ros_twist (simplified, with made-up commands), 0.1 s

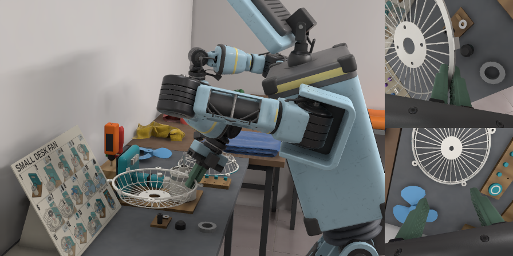R 471 -469 231, 0 0 -100, -59 80 0, 64. L 368 109 141, 43 28 -86, -72 -47 -51, 5. Base. Camera 86 1653 734, 18 -95 -26, -98 -19 5

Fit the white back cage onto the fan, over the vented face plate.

right_twist: {linear: {x: 0.000, y: 0.000, z: 0.000}, angular: {x: 0.00, y: 0.00, z: 0.00}}
right_gripper: {position: 0.064}
left_twist: {linear: {x: -0.030, y: -0.121, z: 0.110}, angular: {x: 0.03, y: 0.02, z: -0.73}}
left_gripper: {position: 0.000}
cmd_vel: {linear: {x: 0.000, y: 0.000}, angular: {z: 0.00}}
